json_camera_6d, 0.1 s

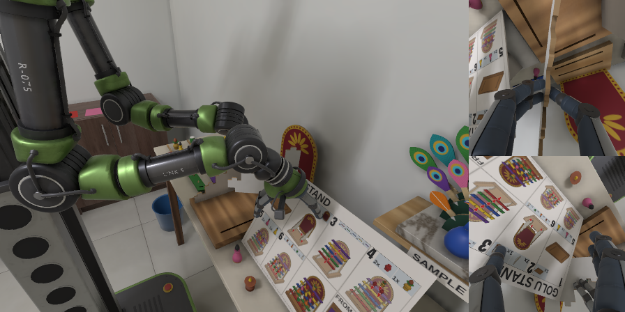R 129 136 607, 18 67 72, -96 -2 26, 126, tips 0 -75 146, 12 74 147, -12 74 147. L 93 38 815, 45 77 45, 7 -53 84, 0, tips 0 8 144, 12 -9 146, -12 -10 146. Base. Camera 666, -1 -86 -51
{"right": {"position": [0.129, 0.136, 0.607], "rotation": [-0.192, 0.743, -0.641, -0.965, -0.023, 0.263], "gripper": 0.126, "thumb": [0.000, -0.075, 0.146], "index": [0.012, 0.074, 0.147], "middle": [-0.012, 0.074, 0.147]}, "left": {"position": [0.093, 0.038, 0.815], "rotation": [-0.891, 0.347, 0.292, 0.068, -0.535, 0.842], "gripper": 0.000, "thumb": [0.000, 0.008, 0.144], "index": [0.012, -0.009, 0.146], "middle": [-0.012, -0.010, 0.146]}, "base": [0.000, 0.000, 0.000]}

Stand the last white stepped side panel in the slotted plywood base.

{"right": {"position": [0.129, 0.136, 0.607], "rotation": [-0.192, 0.742, -0.642, -0.965, -0.022, 0.263], "gripper": 0.126, "thumb": [0.000, -0.075, 0.146], "index": [0.012, 0.074, 0.147], "middle": [-0.012, 0.074, 0.147]}, "left": {"position": [0.071, 0.057, 0.798], "rotation": [-0.891, 0.439, 0.118, -0.141, -0.514, 0.846], "gripper": 0.000, "thumb": [0.000, -0.006, 0.138], "index": [0.012, 0.005, 0.138], "middle": [-0.012, 0.004, 0.139]}, "base": [0.000, 0.000, 0.000]}
